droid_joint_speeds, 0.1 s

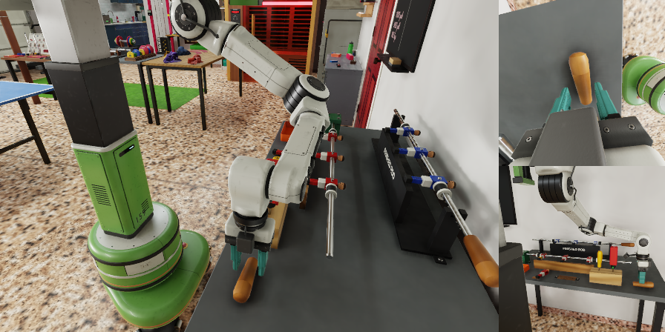R joints 2 61 99 89 -60 -78 -6, 585 -380 869, 0 -5 -100, -100 0 0, 47. Torso joints 545. Base. Camera 693 -782 1366, -23 83 -50, 96 26 0

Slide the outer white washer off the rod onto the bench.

[-0.16, 0.21, -0.07, -0.02, -0.23, -0.04, 0.24, 0.47, -0.012, 0.000, 0.000, 0.00]
